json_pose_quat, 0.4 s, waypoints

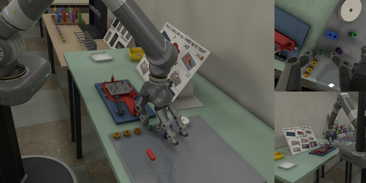R 623 -47 894, 0 0 -100, 83 -55 0, 22, tips 0 -24 176, 30 125 157, 0 22 178, -30 123 158. Base. Camera 608 -770 1450, -6 86 -51, 99 12 9
{"arm": {"position": [0.623, -0.047, 0.894], "rotation": [0.001, -0.882, -0.472, 0.001], "gripper": 0.022, "thumb": [0.000, -0.024, 0.176], "index": [0.030, 0.125, 0.157], "middle": [0.000, 0.022, 0.178], "ring": [-0.030, 0.123, 0.158]}, "base": [0.000, 0.000, 0.000]}

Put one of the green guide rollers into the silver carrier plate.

{"arm": {"position": [0.624, -0.047, 0.889], "rotation": [0.000, -0.882, -0.472, 0.000], "gripper": 0.018, "thumb": [0.000, -0.020, 0.176], "index": [0.030, 0.124, 0.157], "middle": [0.000, 0.017, 0.178], "ring": [-0.030, 0.125, 0.157]}}
